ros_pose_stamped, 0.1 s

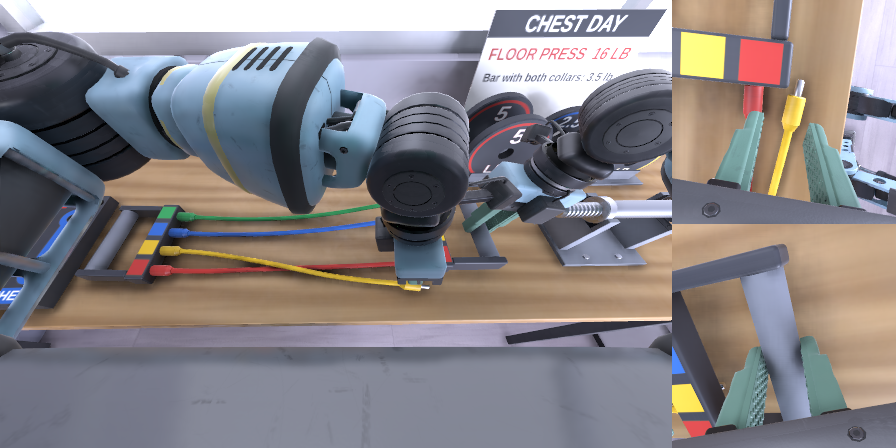R 427 -254 54, 1 20 -98, 1 -98 -20, 26. L 347 -119 68, -3 -26 -96, -99 10 0, 32. Base. Head 0 57. Camera 216 0 389, 54 0 -84, 0 -100 0
right_pose: {position: {x: 0.4273, y: -0.2538, z: 0.0536}, orientation: {x: -0.995, y: -0.006, z: -0.004, w: 0.098}}
right_gripper: {position: 0.0259}
left_pose: {position: {x: 0.3469, y: -0.1186, z: 0.0685}, orientation: {x: 0.663, y: -0.737, z: 0.088, w: 0.099}}
left_gripper: {position: 0.0320}
base: {forward: 0.0000, left: 0.0000, turn_left: 0.000}
head: {pan: -0.001, tilt: 1.000}

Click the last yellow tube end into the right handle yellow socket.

right_pose: {position: {x: 0.4275, y: -0.2537, z: 0.0550}, orientation: {x: -0.995, y: -0.005, z: -0.005, w: 0.101}}
right_gripper: {position: 0.0011}
left_pose: {position: {x: 0.3370, y: -0.1176, z: 0.0665}, orientation: {x: 0.659, y: -0.740, z: 0.089, w: 0.100}}
base: {forward: 0.0000, left: 0.0002, turn_left: 0.000}
head: {pan: -0.003, tilt: 0.999}
